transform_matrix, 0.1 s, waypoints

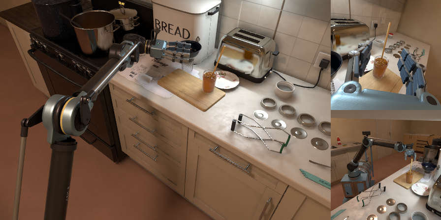R 789 740 220, 97 -21 -11, -22 -98 0, 70. Camera 621 -323 858, 5 73 -68, 100 -8 -2
matrix: 0.107 -0.216 0.971 0.789 -0.028 -0.976 -0.214 0.740 0.994 -0.004 -0.110 0.220; gripper: 0.070

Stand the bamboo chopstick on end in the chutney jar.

matrix: 0.108 -0.224 0.969 0.784 -0.031 -0.975 -0.222 0.742 0.994 -0.006 -0.112 0.222
